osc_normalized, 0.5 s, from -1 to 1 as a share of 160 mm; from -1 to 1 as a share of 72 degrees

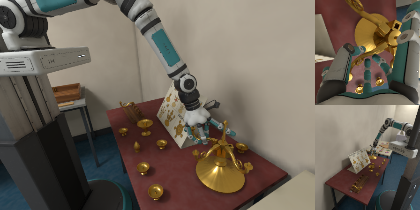R 725 -5 148, 32 -7 -94, -54 -84 -12, 26, tips 0 -21 147, 109 -36 132, 13 17 147, -12 17 146, -112 -36 130. Base. Camera 629 -553 544, -15 91 -40, 99 14 -7

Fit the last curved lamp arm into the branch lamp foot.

[-0.151, 0.076, 0.331, -0.014, -0.001, 0.053, 0.67, 0.000, 0.000, 0.000, 0.006, -0.002, -0.005, 0.000, 0.000, 0.000, 0.000, 0.000, 0.000, 0.000, 0.000, 0.000, 0.000, 0.000, 0.000]
